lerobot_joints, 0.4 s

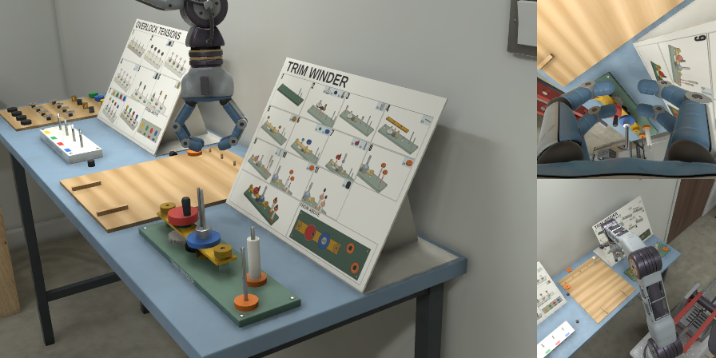R joints 109 30 86 -9 66 16, 82 -550 947, -13 8 -99, -52 -86 0, 28, tips 19 -22 130, 18 22 131, -18 21 130, -18 -22 131. Torso joints 300. Base. Camera -1006 -37 1335, 81 -47 -35, -51 -86 -4
{"j1.pos": 109.2, "j2.pos": 30.4, "j3.pos": 85.9, "j4.pos": -9.2, "j5.pos": 66.0, "j6.pos": 15.7, "grip.pos": 22, "thumb_x.pos": 18.6, "thumb_y.pos": -21.8, "thumb_z.pos": 130.3, "index_x.pos": 18.4, "index_y.pos": 21.9, "index_z.pos": 130.7, "middle_x.pos": -18.4, "middle_y.pos": 21.2, "middle_z.pos": 130.0, "ring_x.pos": -18.4, "ring_y.pos": -21.9, "ring_z.pos": 130.6, "t1.pos": 299.8, "forward.pos": 0.0, "left.pos": 0.0, "turn_left.pos": 0.0}

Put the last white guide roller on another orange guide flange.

{"j1.pos": 100.4, "j2.pos": 34.0, "j3.pos": 79.0, "j4.pos": -9.2, "j5.pos": 70.6, "j6.pos": 23.1, "grip.pos": 22, "thumb_x.pos": 18.6, "thumb_y.pos": -21.7, "thumb_z.pos": 130.3, "index_x.pos": 18.4, "index_y.pos": 22.4, "index_z.pos": 130.7, "middle_x.pos": -18.4, "middle_y.pos": 21.4, "middle_z.pos": 130.1, "ring_x.pos": -18.4, "ring_y.pos": -21.4, "ring_z.pos": 130.0, "t1.pos": 299.8, "forward.pos": 0.0, "left.pos": 0.1, "turn_left.pos": 0.0}
